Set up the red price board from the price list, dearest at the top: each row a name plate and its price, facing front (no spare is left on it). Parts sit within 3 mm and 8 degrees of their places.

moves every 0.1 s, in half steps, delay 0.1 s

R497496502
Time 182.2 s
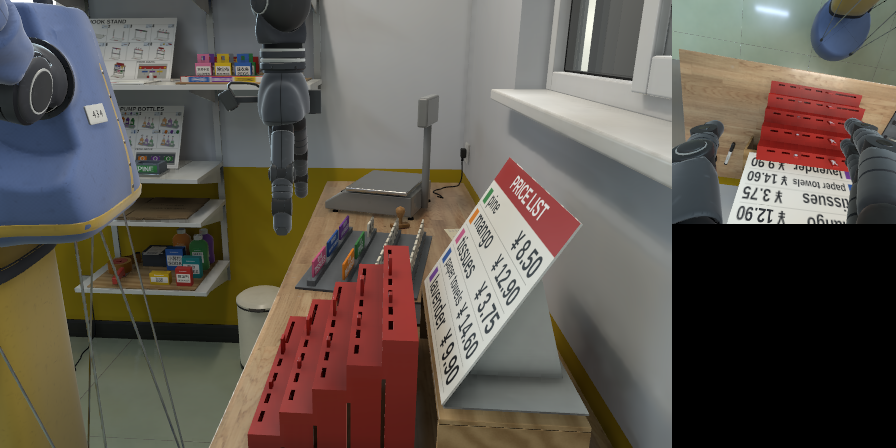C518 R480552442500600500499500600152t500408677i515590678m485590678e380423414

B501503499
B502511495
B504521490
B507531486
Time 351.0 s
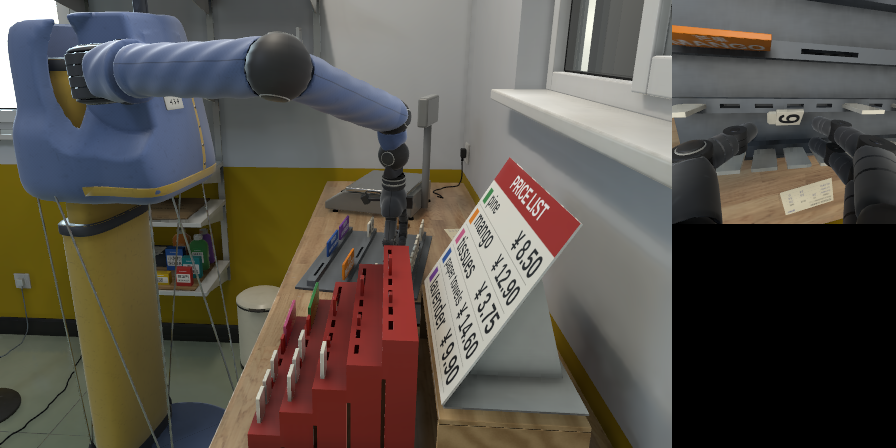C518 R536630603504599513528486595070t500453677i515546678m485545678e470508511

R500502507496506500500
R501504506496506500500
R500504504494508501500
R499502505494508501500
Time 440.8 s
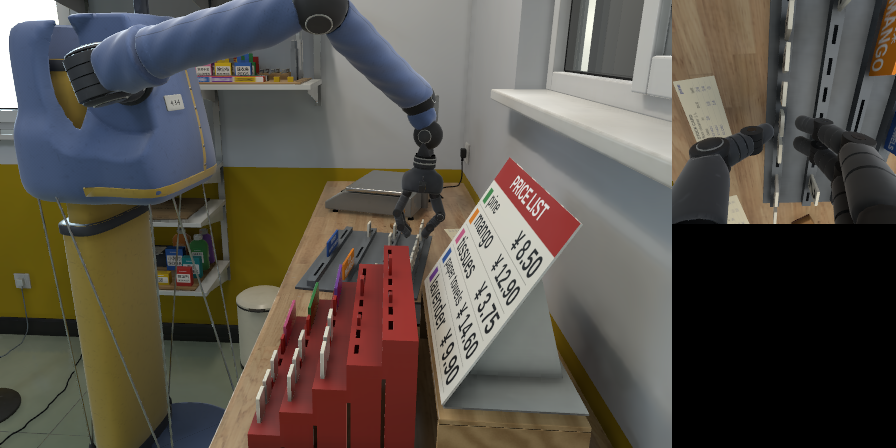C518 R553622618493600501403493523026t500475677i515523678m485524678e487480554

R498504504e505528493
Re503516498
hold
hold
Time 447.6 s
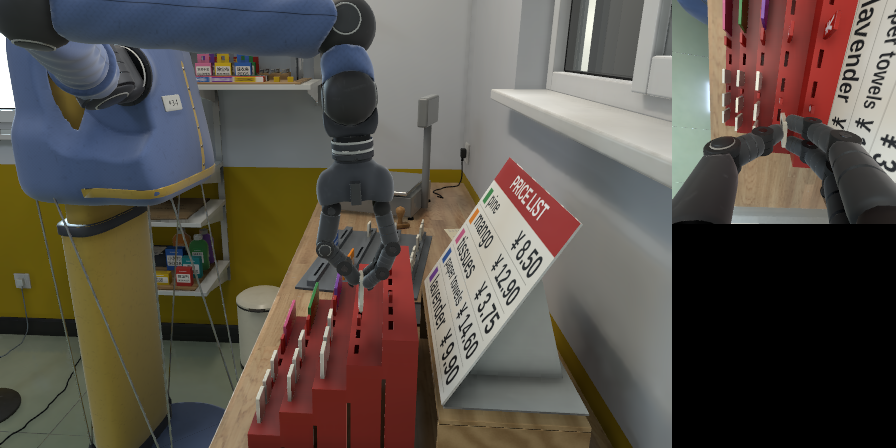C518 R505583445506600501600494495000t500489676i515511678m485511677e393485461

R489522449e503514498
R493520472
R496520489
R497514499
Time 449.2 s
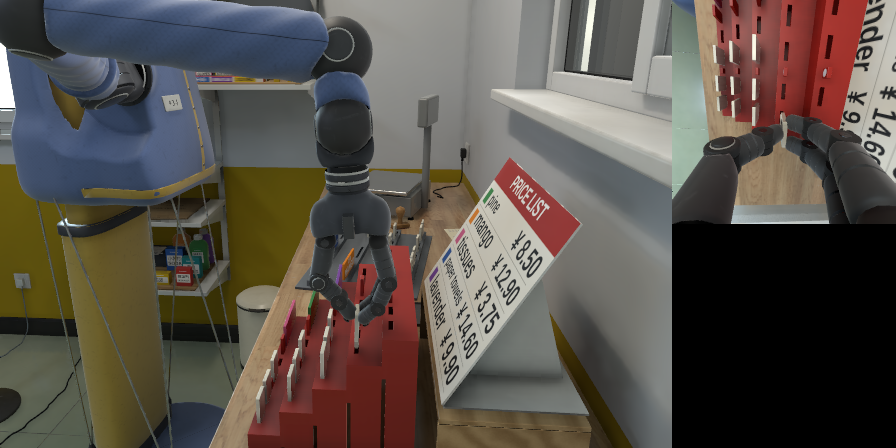C518 R503591435507600500599493492000t500489676i515511678m485511677e392488460

R498500504
R499504505500502500500
R499506505
R498506504
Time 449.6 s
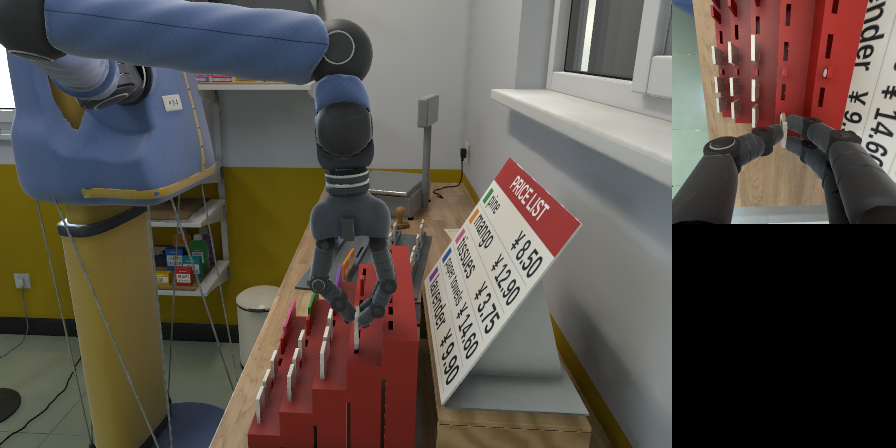C518 R503592435507600500599493491000t500489676i515511678m485511677e392488460

R498508504
R498508504
R498508504
R498508504
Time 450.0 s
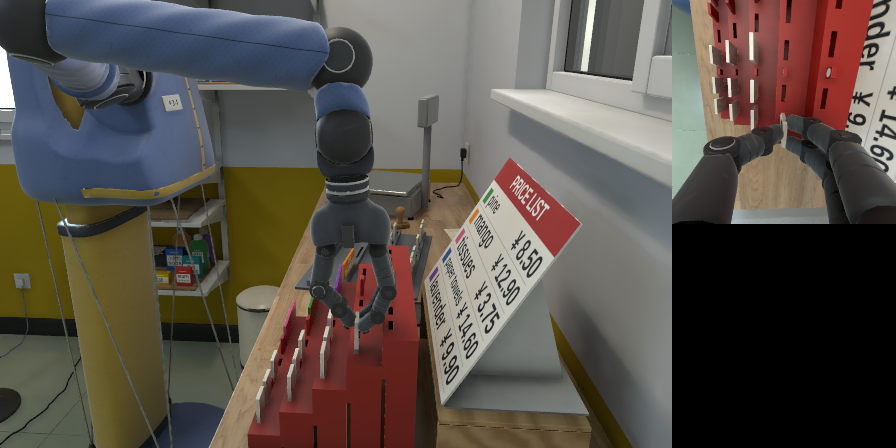C518 R503594435507600500599493491000t500489676i515511678m485511677e393489460

R498506504
R499504503
R499504503
R498502504
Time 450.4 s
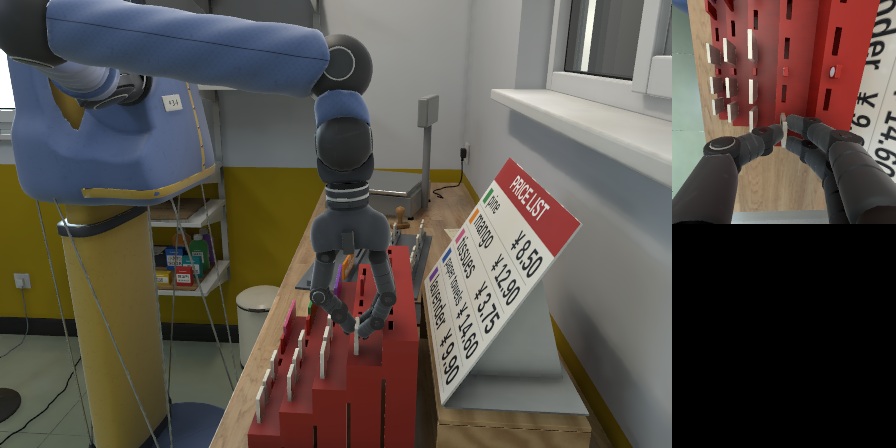C518 R503596435507600500599493491000t500489675i515511678m485511677e393490460

R498502504t500523488i500478489m500480491
hold
hold
Rt500517492i500483493m500485494
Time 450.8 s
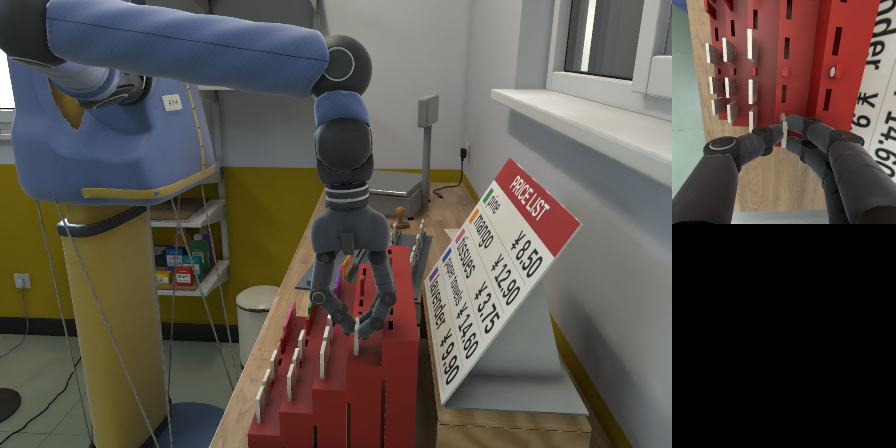C518 R503597435507600500599493491000t500489675i515511678m485511677e393491460

R498498504t500506498i500494498m500495498
Rt500499500i500501500m500501500
R498496504t500498500i500502500m500502500
R498488504t500497500i500503500m500503500
R498480504t500496500i500504500m500504500
R499464510t500489500i500510500m500510500
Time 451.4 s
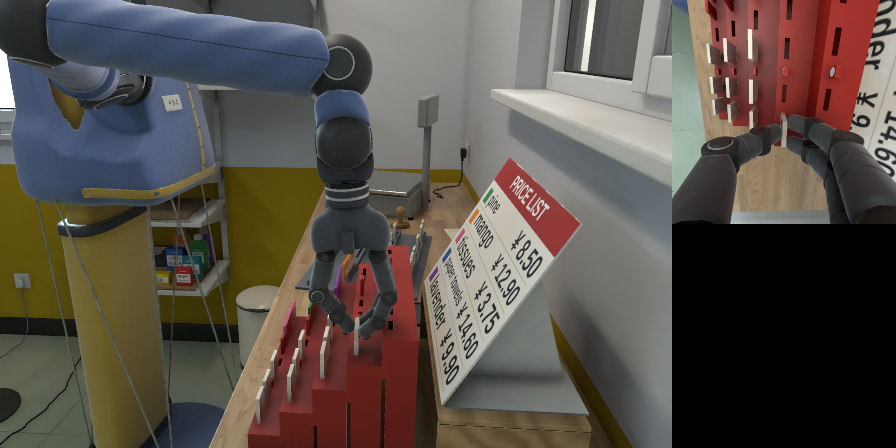C518 R503596435507600500599493491005t500486676i515513678m485514678e393490460

R501450518500494500500m500508500e506480506
R508450542500484500500m500506500e509474508
R515458565500474500500
R517468578498466501500
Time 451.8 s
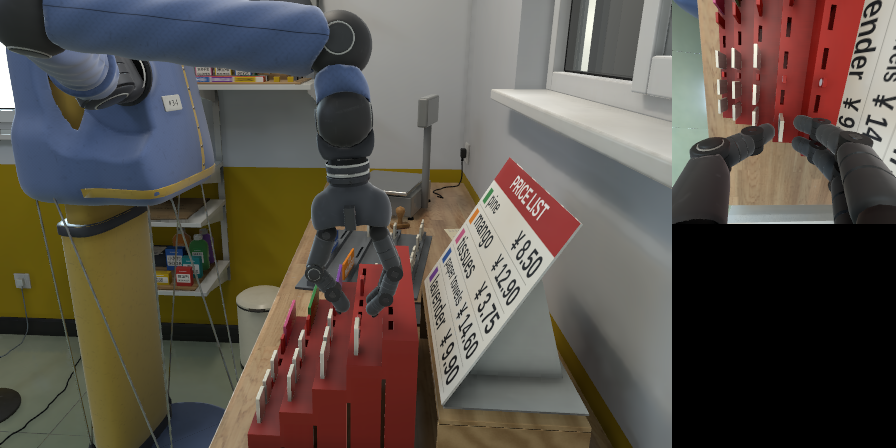C518 R504588439507600500600493496024t500476676i515522678m485522678e392486460

R518472580500462500500
R518478580501462502500
R516482576501462502500e528486512
R515486574500462500500e526482513
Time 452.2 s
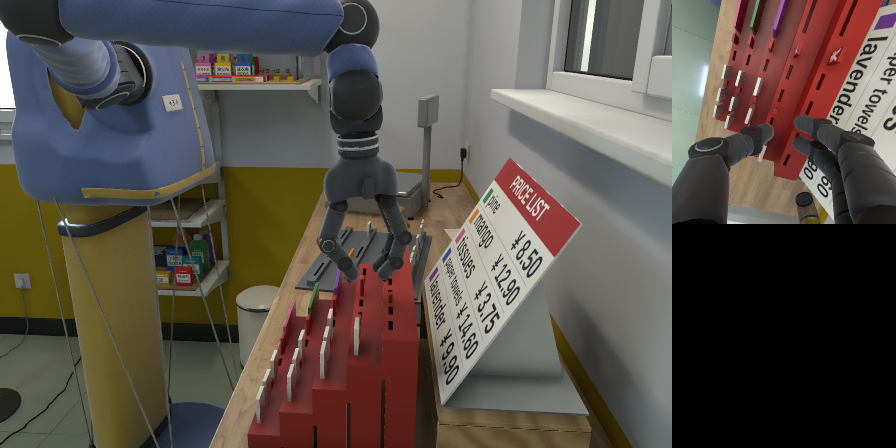C518 R508582456507600501597493523026t500475676i515523679m485523678e395483462

R514486573502462499500
R516488572502462499500
R515492570501462502500
R516496567501462502500
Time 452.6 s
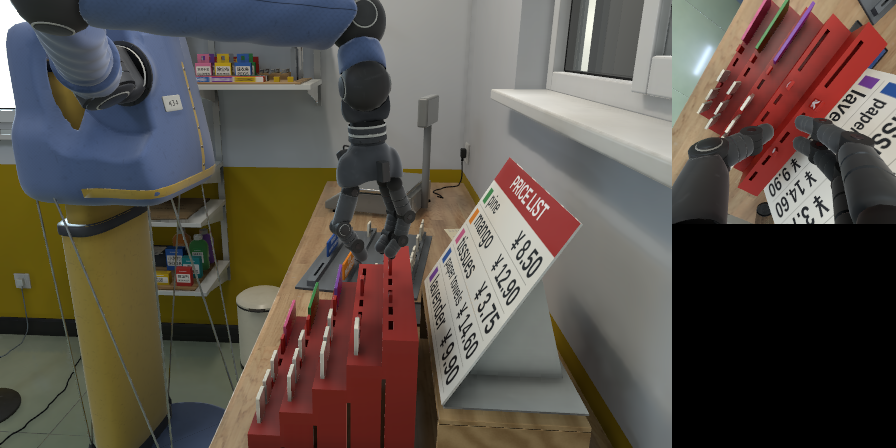C518 R512580471507600503586493550026t500475676i515523679m485523678e399479464

R516498567500462500500e531490514
R514500564502462499500e529490513
R514500564502462499500e531494514
R514502564500462500500e534496515
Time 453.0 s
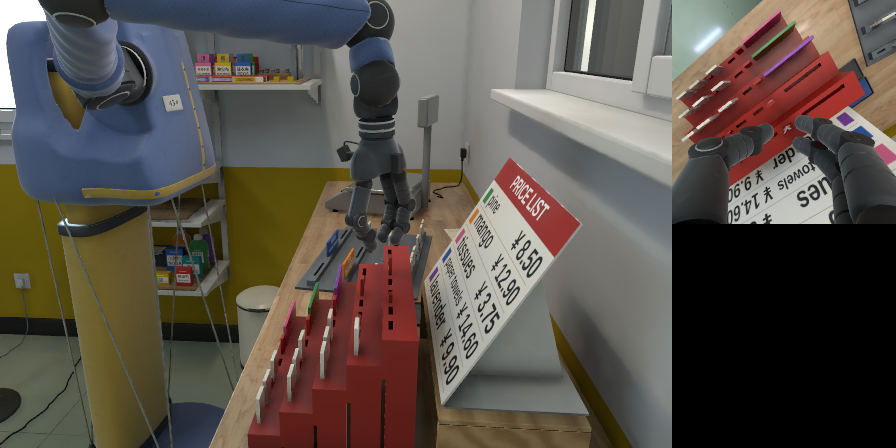C518 R516580485505600505569493572026t500475676i515523679m485523678e406476467

R515504563500462500500e538496517
R515504563502462499500e536494518
R515506563502464499500
R514506561500464500500
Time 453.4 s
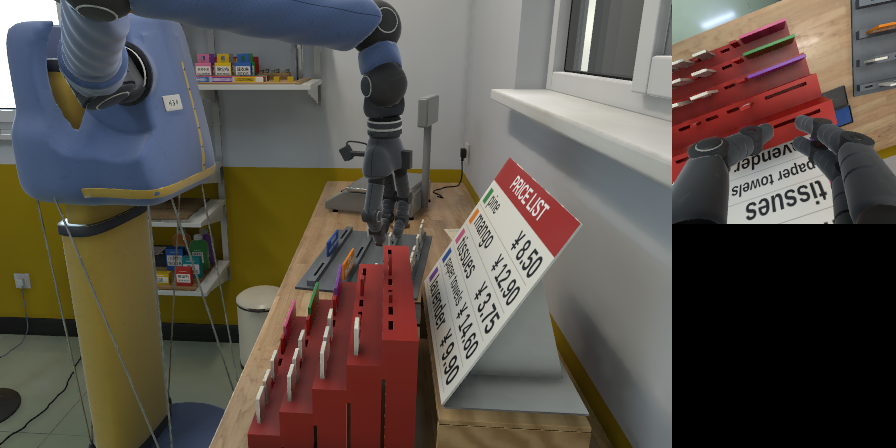C518 R520582498503600506545493589026t500475676i515523679m485523678e413474471

R513508562500462500500
R515508563500462500500
R514508561500462500500
R514510561502462499500e539496524
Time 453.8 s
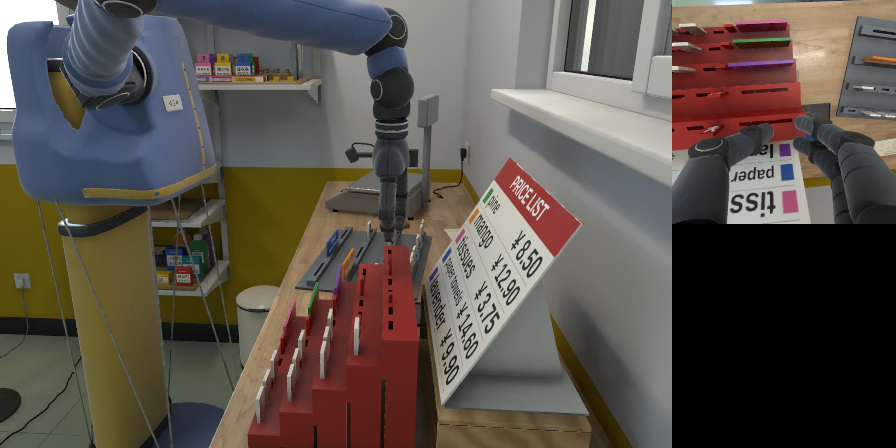C518 R524584511501600506518493598026t500475676i515523679m485523678e421473476

R514510561502462499500e540496525
R514510561500462500500e544498528
R515512563500462500500e545500530
R515514563500462500500e543500531
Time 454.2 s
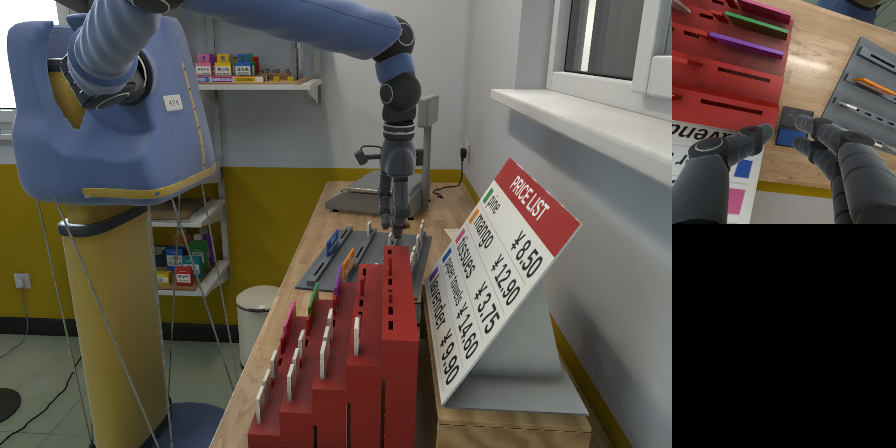C518 R527587524499600507489493599026t500475676i515523679m485523678e429471482

R515514563502462499500e544500532
R515514563502462499500
R515516563500462500500
R515522565500462500500
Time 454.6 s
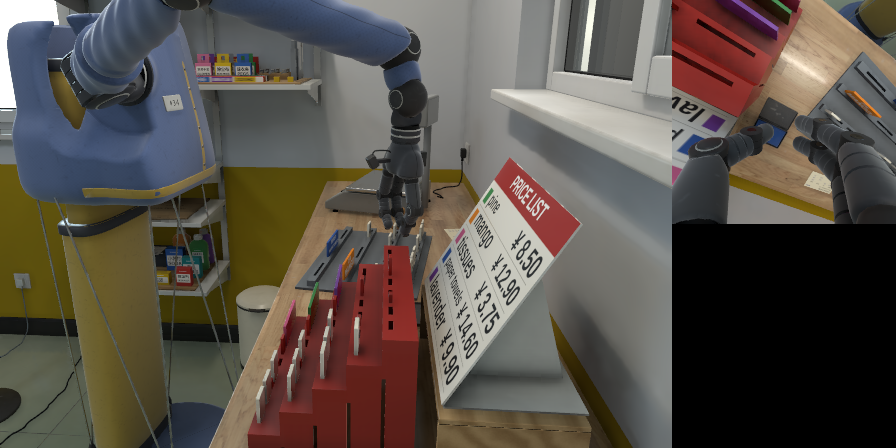C518 R531590537497600507461493592026t500475676i515523679m485523678e439470489

R516526567500462500500
R516528567502464499500
R516528567502464499500e548508544
R515532570499462498500e550504550
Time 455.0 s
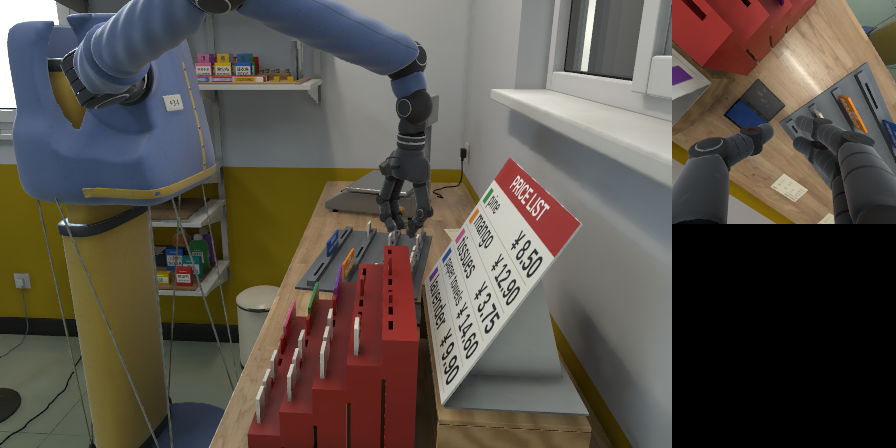C518 R536597553495600506435492575026t500475676i515523679m485523678e452471500

R517532573499462498500
R518532575502462499500
R518532575502462499500
R517538578500462500500
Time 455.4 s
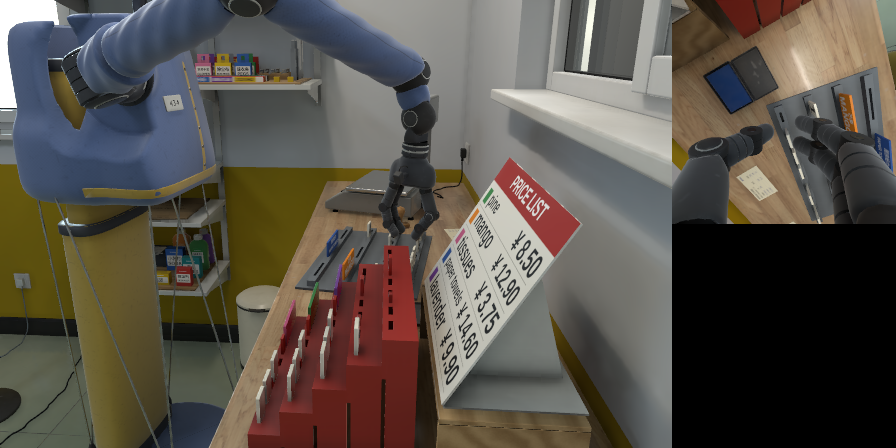C518 R539604566494600504418492556026t500475676i515523679m485523678e460472509

R519540581499464498500e555520567
R522540582501466497500e552518569
R518540575502470499500
R514536564500482500500
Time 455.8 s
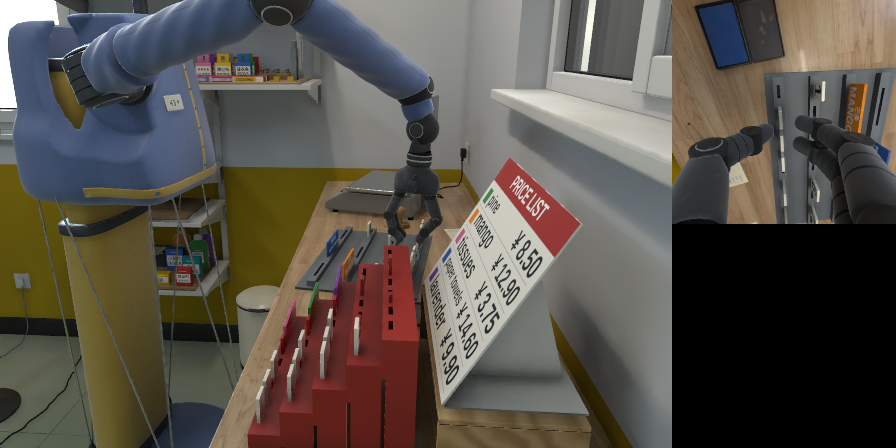C518 R544613583493600502405492532026t500475676i515523679m485523678e472475523

R511532551
R507526533501500497500
R501520518
R500512507
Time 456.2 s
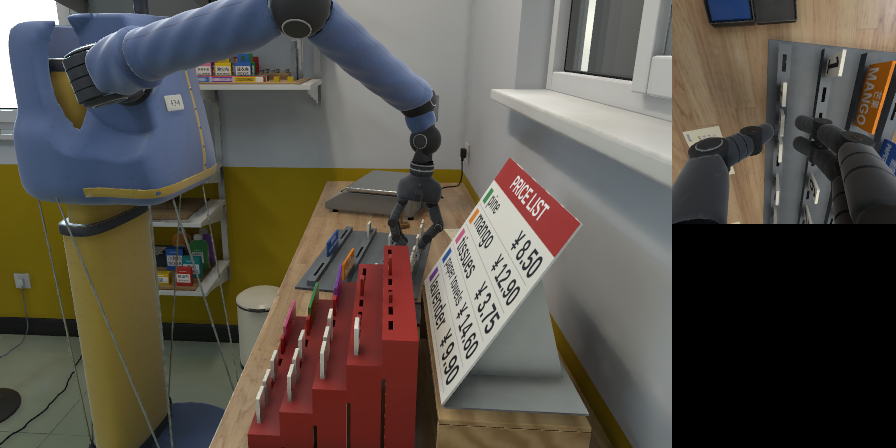C518 R547621594492600502403492524026t500475676i515523679m485523678e478481532

R498506504
hold
hold
R499510503t500503500i500495499m500496500
